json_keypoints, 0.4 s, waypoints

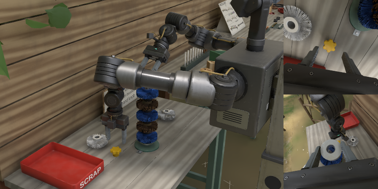R 491 66 371, 7 76 -64, 100 -8 0, 55. L 542 227 86, 1 -3 -100, -98 -18 0, 67. Camera -326 1299 914, 51 -76 -41, -83 -56 0
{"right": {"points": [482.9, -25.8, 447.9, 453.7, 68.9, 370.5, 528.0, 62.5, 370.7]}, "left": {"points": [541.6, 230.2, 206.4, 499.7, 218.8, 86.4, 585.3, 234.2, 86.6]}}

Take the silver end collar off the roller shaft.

{"right": {"points": [546.4, -78.5, 412.2, 522.2, 16.1, 335.3, 586.6, 10.5, 335.4]}, "left": {"points": [511.6, 248.9, 293.5, 474.6, 208.3, 178.3, 560.2, 223.8, 178.2]}}
